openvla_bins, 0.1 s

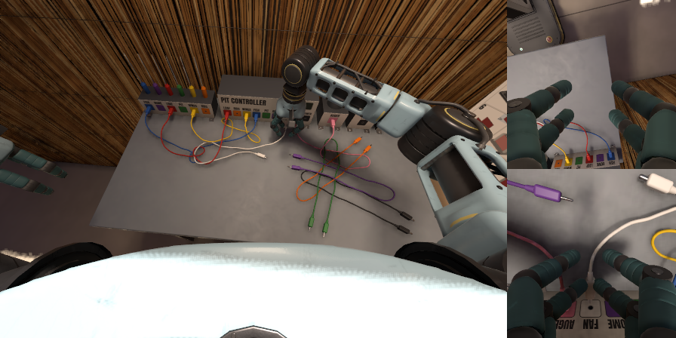R 107 -135 622, 0 46 89, -100 -9 4, 22, tips 18 -19 131, 19 19 131, -19 9 131, -19 -12 130. L -416 16 360, 0 45 89, -95 -27 13, 41, tips 18 28 131, 19 -28 131, -19 -28 131, -19 28 131. Base. Head 0 63. Camera 542, 0 -45 -89

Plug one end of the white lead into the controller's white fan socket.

128 128 128 128 128 128 50 128 128 128 128 128 128 128 128 128 128 128 128 128 128 128 128 128 128 94 128 128 128 128 128 128 128 128 128 128 128 128 128 128 128 128 128
